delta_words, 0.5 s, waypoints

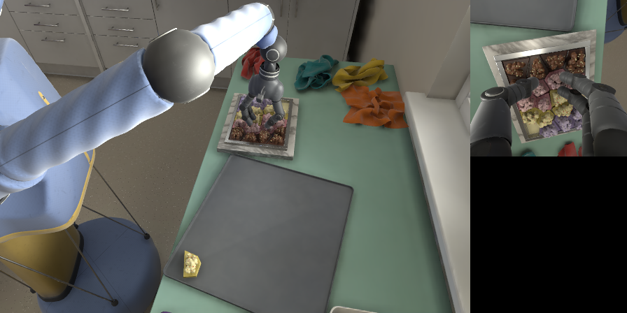R 60 748 872, -12 99 -1, -91 -11 39, 37, tips 0 -30 176, 15 30 178, -15 29 178. Base. Camera 835, -2 73 69, 100 3 0

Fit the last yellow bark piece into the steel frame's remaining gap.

R left 62 up 1 near 144 tipnear 5 cw 43 tipright 2 open 1t500499500i500499500m500501501 B500500500
